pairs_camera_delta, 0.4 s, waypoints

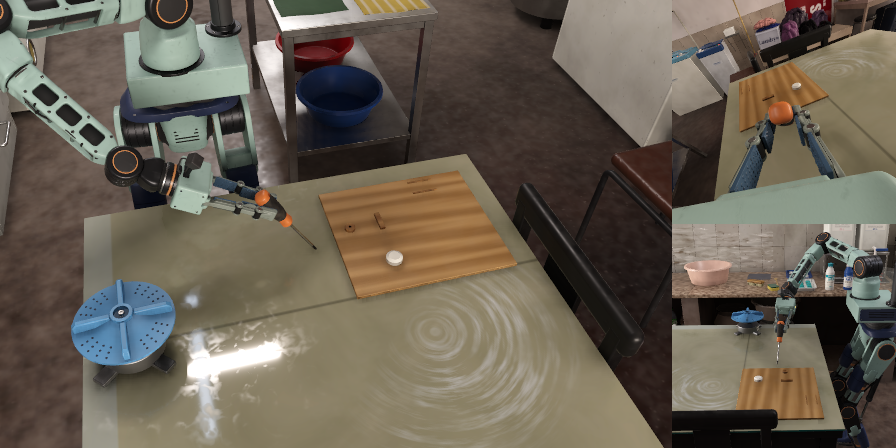R -144 -38 1261, 90 25 35, 8 71 -70, 32. Base. Camera 1009, 2 -71 -71

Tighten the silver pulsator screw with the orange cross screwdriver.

position x=-1 y=+0 z=+0 rotation rx=-1.6 ry=-12.8 rz=+12.0 grip=-32 | base forward=+0 left=+0 turn_left=+0.0
